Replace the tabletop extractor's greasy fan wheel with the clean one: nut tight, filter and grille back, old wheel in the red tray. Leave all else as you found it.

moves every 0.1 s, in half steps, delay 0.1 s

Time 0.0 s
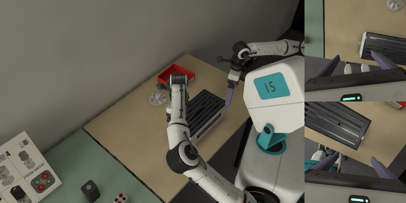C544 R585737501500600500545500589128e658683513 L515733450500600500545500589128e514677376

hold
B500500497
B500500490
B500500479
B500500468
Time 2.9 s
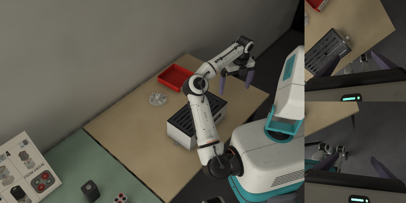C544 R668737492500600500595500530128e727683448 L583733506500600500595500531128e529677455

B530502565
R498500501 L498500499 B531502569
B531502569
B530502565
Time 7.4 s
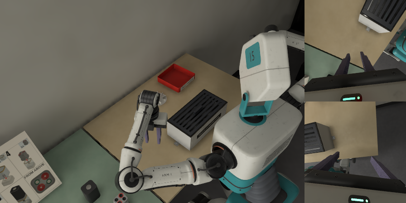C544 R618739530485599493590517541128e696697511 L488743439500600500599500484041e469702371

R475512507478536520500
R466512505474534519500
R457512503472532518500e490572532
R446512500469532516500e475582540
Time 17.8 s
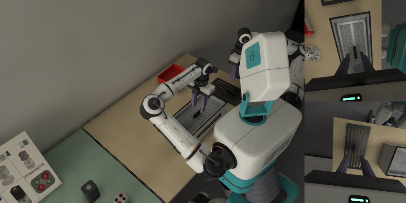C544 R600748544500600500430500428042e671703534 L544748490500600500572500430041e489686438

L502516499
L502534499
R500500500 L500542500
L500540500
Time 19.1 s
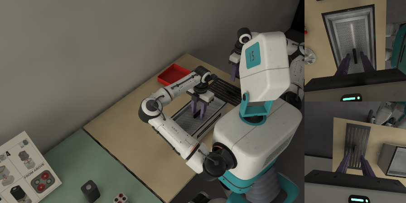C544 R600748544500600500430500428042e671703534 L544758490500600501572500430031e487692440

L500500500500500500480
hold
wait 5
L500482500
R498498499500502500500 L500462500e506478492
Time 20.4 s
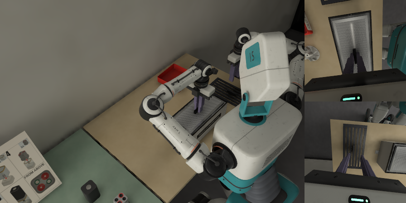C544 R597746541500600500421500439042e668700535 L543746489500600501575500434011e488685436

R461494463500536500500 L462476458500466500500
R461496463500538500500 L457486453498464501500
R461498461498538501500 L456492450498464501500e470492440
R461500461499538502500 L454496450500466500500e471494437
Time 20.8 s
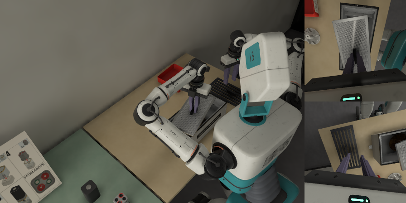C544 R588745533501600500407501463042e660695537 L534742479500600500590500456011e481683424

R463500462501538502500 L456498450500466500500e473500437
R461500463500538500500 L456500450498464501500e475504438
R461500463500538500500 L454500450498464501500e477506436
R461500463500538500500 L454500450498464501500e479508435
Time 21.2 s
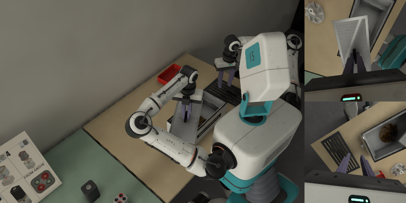C544 R580745524500600500400500492042e651690537 L524741468500600501598500482011e475684409

R463500462498536501500 L456500450498464501500e483510434
R461500463499536502500 L456498452500466500500e485514434
R461500463500538500500 L454498452500466500500e487516433
R461500463500538500500 L454500450498464501500e489518435
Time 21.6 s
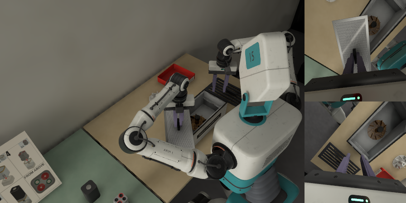C544 R571745516500600500402500520042e641685536 L514742458500600501600500509011e472687394

R461500461501538502500 L454502450498464501500e493520434
R463500462500538500500 L456504450500464500500
R463500462498536501500 L456512452500466500500
R461500463499536502500 L457522455498466501500
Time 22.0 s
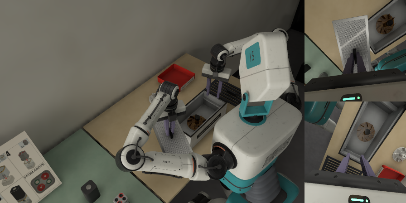C544 R563745508501600500412500548042e631680534 L504743446500600501593499536011e470693379

R461500463501538502500e458472476 L462532458498464501500
R461502463500538500500 L468540463498464501500
R461504461500538500500 L473550470500464500500
R463508462498538501500 L482560480500466500500
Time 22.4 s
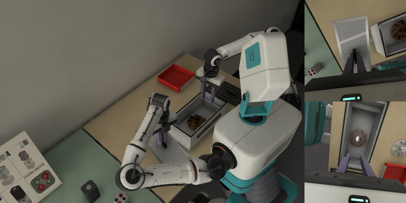C544 R554745499501600500429500571042e621674528 L496751438500600500580500560011e470702368

R465512462498536501500e465456453 L489570488500478500500
R466518464500536500500e470416411 L492576494501490502500
R470528471501536502500e474408387 L497576495500496500500
R478536479501536502500e475430389 L501570498500498500500
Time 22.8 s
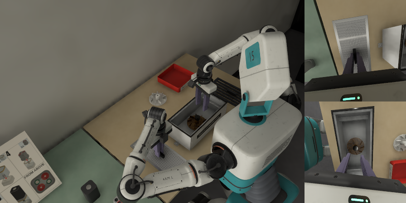C544 R546749491501600500452500588042e613660511 L493767435500600500570500571011e470708364

R489538490501532502500e477456411 L502550501
R498532499499526502500e484474438 L500530500500500500531
R501518502498514501500e492488469 L500512500
hold
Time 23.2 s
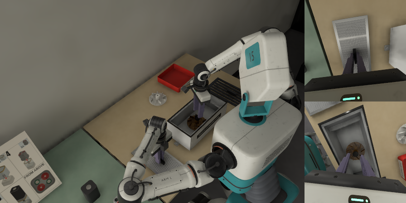C544 R544756489500600500473500596042e609653497 L493777435500600500570500572011e470711364

hold
hold
hold
hold
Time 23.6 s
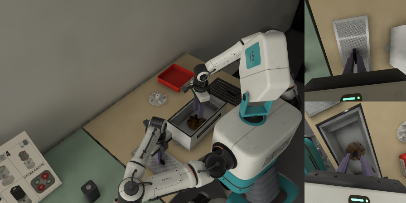C544 R544757490500600500473500596042e609653497 L493777435500600500570500572011e470711364

hold
hold
hold
L500496500
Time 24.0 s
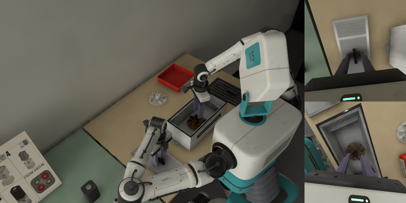C544 R544757490500600500473500596042e609653497 L494777435500600500570500572042e470711364

L500478500
L498456501
L498430501
L500410500e502470508
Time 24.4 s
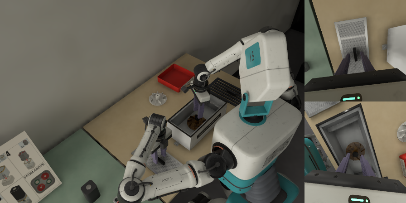C544 R544757489501600500473501596042e609653497 L493768435500600500570500572042e470708364

L502410499e503466510
L500420500e503468512
L500442500e503476510
R500500500 L500462500
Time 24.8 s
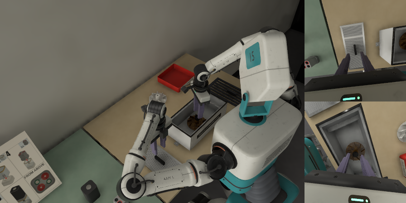C544 R544757490501600500473501596042e609653497 L494750435500600500570500572042e471702366

L500482500
hold
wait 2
L500500500
R500508500
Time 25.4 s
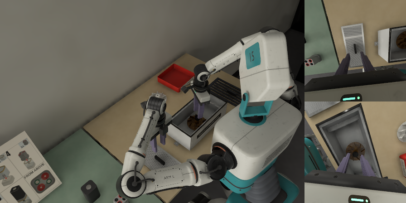C544 R544757490500600500473500596042e609653497 L494748435500600500570500572042e471701366

R498522501502500501500
R498532501
R500536500e482504494
R501532502e484504494
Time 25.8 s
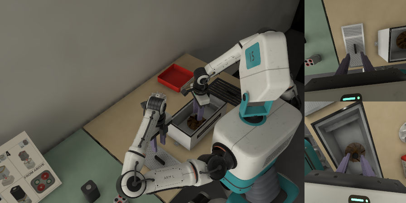C544 R544763490500600501473499596042e606654496 L494748435500600500570500572042e471701367

R500522500e489504497
R500512500e494502500
R500506500e498500501
R500502500
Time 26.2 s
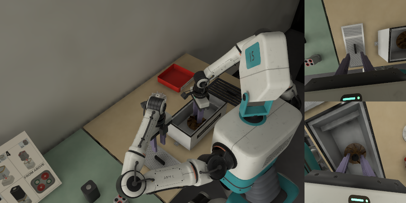C544 R544766490500600501473499596042e604655496 L494748435500600500570500572042e471701366

hold
R500498500500500500460
R500500500500500500460
R500500500500500500460
hold
R500500500500500500460
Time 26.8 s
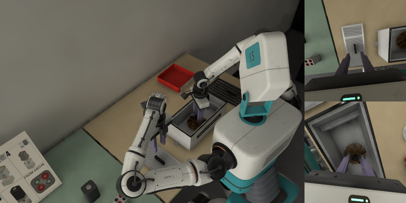C544 R544766490500600501473499596027e604655496 L494748435500600500570500572042e471701366

hold
R500500500500476500500
R500500500500434500500
R500500500500404500500
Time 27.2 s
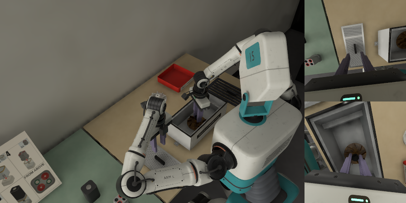C544 R544766490500600501452499588027e605656499 L494748435500600500570500572042e471701366

R500500500500394500500
R500500500500394500500
R500500500500396500500
R500500500500396500500
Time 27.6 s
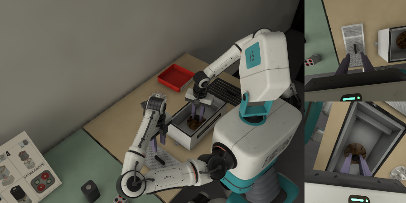C544 R544766490499600501403499526027e606662510 L494748435500600500570500572042e471701366

R500500500500396500500
R500500500499396498500
R500500500499394498500
R500500500500394500500
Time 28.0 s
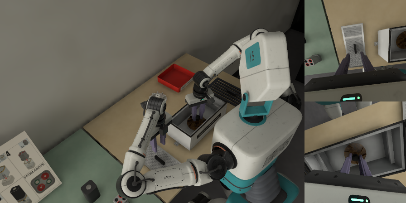C544 R544766490500600500414500449027e607670519 L494748435500600500570500572042e471701366

R500500500500396500500e499530527
R500500500500396500500
R500500500500396500500
R500500500500396500500
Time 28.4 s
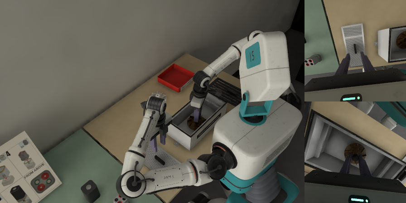C544 R544766490500600500477500403027e607678525 L494748435500600500570500572042e471701366

R500500500500394500500e496528516
R500500500500394500500
R500500500500396500500
R500500500502396499500
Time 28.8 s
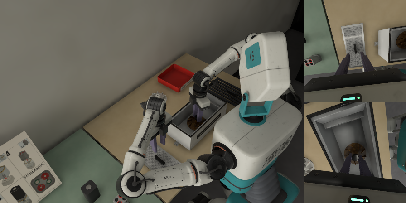C544 R544766490500600499554499416027e606684529 L494748435500600500570500572042e471701366

R500500500500394500500
R500500500500394500500e496522509
R500500500500396500500
R500500500500396500500
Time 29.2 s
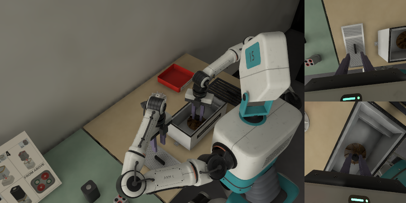C544 R544766490500600500598499480027e605690532 L494748435500600500570500572042e471701366

R500500500500394500500
R500500500500394500500e498518507
R500500500500396500500
R500500500500396500500
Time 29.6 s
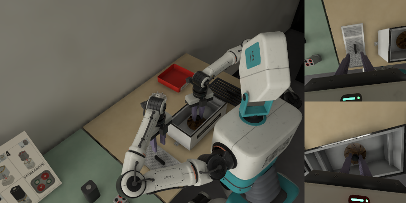C544 R544766490500600500582500557027e604695533 L494748435500600500570500572042e471701366

R500500500500394500500
R500500500500394500500e499516504
R500500500500396500500
R500500500500396500500
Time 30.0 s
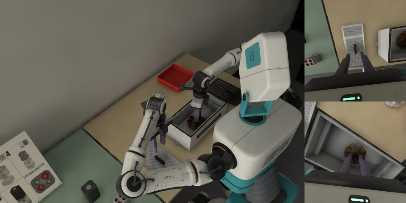C544 R544766490500600500517500599027e604699535 L494748435500600500570500572042e471701366

R500500500500394500500
R500500500500418500500
R500500500500462500500
hold
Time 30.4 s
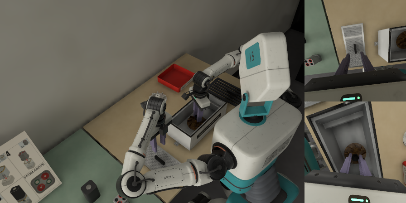C544 R544766490500600500461500592027e603703535 L494748435500600500570500572042e471701366

hold
R500500500500500500510
hold
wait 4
R500500500500506500500
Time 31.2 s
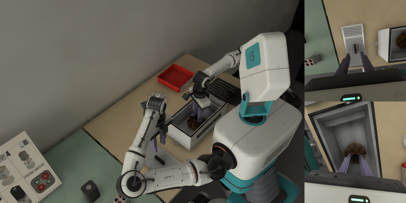C544 R544766490500600500461500592037e603703535 L494748435500600500570500572042e471701367

R500500500500544500500e504486499
R500500500500584500500
R500498500500602500500
R500500500500606500500
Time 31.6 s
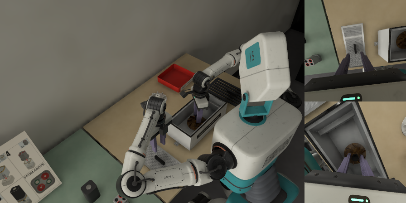C544 R544766490500600501502499600037e603700535 L494748435500600500570500572042e471701366

R500500500500606500500e505476495
R500500500500604500500
R500500500500604500500
R500500500500604500500
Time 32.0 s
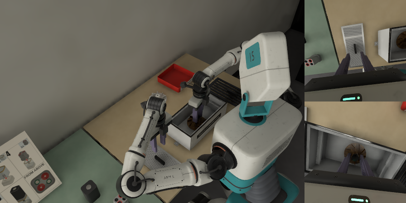C544 R544766490501600501574499568037e604695533 L494748435500600500570500572042e471701366

R500498500499606502500e507476494
R500500500501606502500
R500500500500604500500
R499500498498604501500
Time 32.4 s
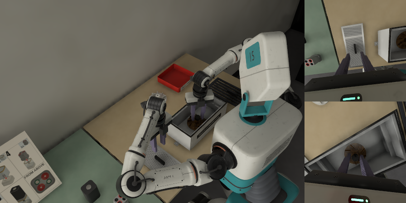C544 R544766490500600501600500494037e605690532 L494748435500600500570500572042e471701366

R500500500500606500500e505472488
R502500499500606500500
R500498500500604500500
R500500500500604500500e505472486
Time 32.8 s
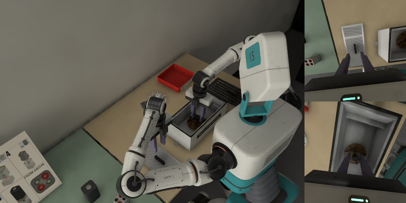C544 R544766489500600500565500424037e606685529 L494748435500600500570500572042e471701366

R500500500500604500500
R500500500500604500500
R500500500501606502500e505468480
R500500500501606502500
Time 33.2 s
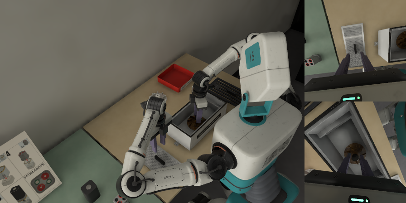C544 R544766490500600500491500400037e607678525 L494748435500600500570500572042e471701366

R500500500500604500500
R500500500500604500500e501466473
R500500500500604500500
R500498500500604500500
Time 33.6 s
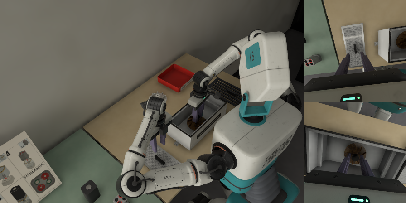C544 R544766490500600500422500438037e607671520 L494748435500600500570500572042e471701367

R500500500500604500500
R500500500500606500500
R500500500500606500500e497464455
R500498500500604500500
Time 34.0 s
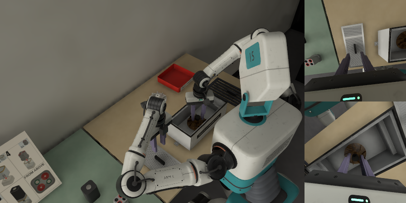C544 R544766490500600500401500513037e607664512 L494748435500600500570500572042e471701367

R499498498500604500500
R500500500500604500500
R500500500500604500500
R500500500500598500500e492474444
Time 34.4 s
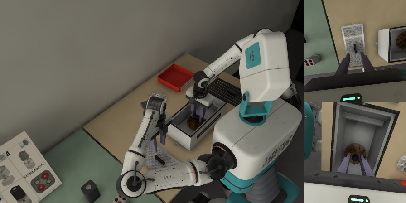C544 R544766490500600500440500580037e605657501 L494748435500600500570500572042e471701367

R500500500500560500500
R500500500500520500500
hold
R500500500500498500463
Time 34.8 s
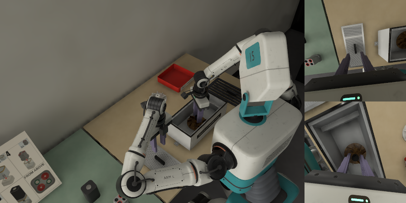C544 R544766490500600500474499597037e605655496 L494748435500600500570500572042e471701366

hold
hold
hold
hold
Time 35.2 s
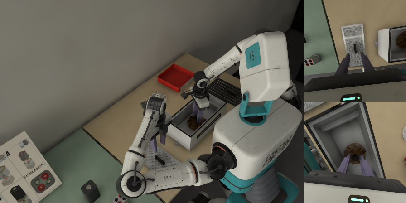C544 R544766490500600501473499596027e605655496 L494748435500600500570500572042e471701366

R500500500
R500500500500494500500
R500500500500456500500
R500500500500416500500
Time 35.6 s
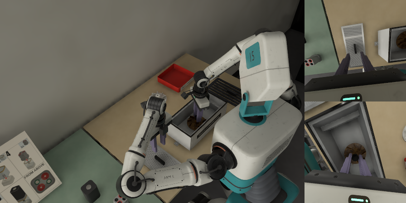C544 R544766490500600501467499594027e605656498 L494748435500600500570500572042e471701366

R500500500500398500500
R500500500500394500500
R500500500500394500500
R500500500500396500500
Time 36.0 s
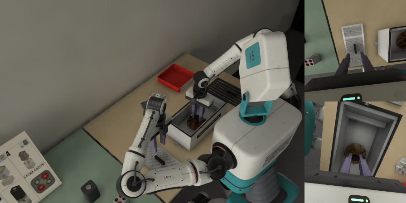C544 R544766490500600500410500544027e606662509 L494748435500600500570500572042e471701366

R500500500500396500500
R500500500500396500500
R500500500500396500500
R500500500500396500500e499530529
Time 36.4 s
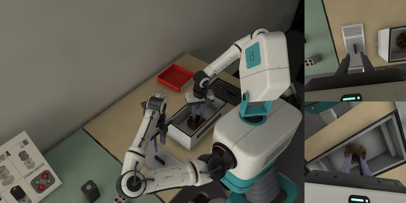C544 R544766490499600500406500467027e607669519 L494748435500600500570500572042e471701366

R500500500500396500500
R500500500500394500500
R500500500500394500500
R500500500500396500500
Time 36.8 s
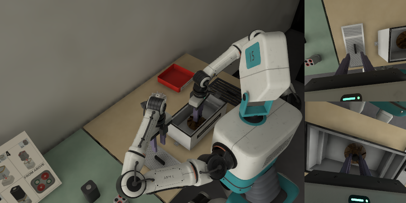C544 R544766490500600500458499409027e607677525 L494748435500600500570500572042e471701366

R500500500500396500500e496528518
R500500500500396500500
R500500500500394500500
R500500500500394500500
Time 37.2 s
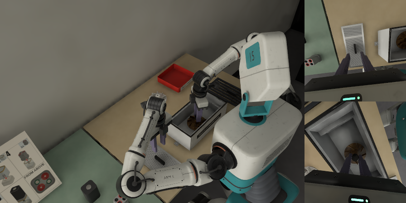C544 R544766490500600499536499407027e606684529 L494748435500600500570500572042e471701366

R500500500500396500500e496522509
R500500500500396500500
R500500500500394500500
R500500500500394500500
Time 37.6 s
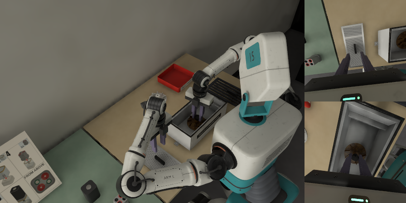C544 R544766490501600500592499461027e605689531 L494748435500600500570500572042e471701366

R500500500500396500500e496522509
R500500500500396500500
R500500500500394500500
R500500500500394500500e497518505
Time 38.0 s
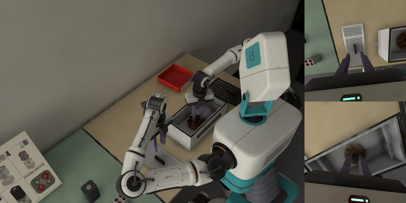C544 R544766490501600500592499539027e604695533 L494748435500600500570500572042e471701366

R500500500500396500500
R500500500500396500500
R500500500500394500500
R500500500500394500500e499514504
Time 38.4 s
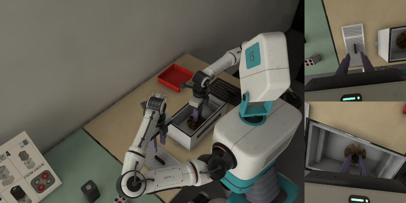C544 R544766490500600500536499593027e603699534 L494748435500600500570500572042e471701366

R500500500500396500500
R500500500500402500500
R500500500500438500500
hold
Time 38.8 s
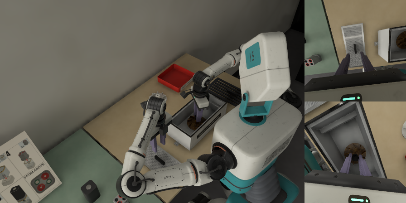C544 R544766490500600500464500593027e603702535 L494748435500600500570500572042e471701366

hold
hold
R500500500500500500510
hold
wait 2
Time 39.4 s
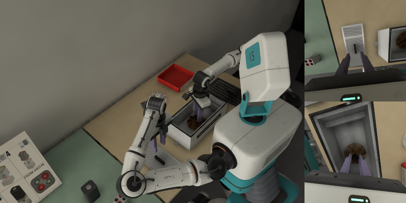C544 R544766490500600501461499592029e603702535 L494748435500600500570500572042e471701366

hold
hold
R500500500500524500500
R500500500500566500500
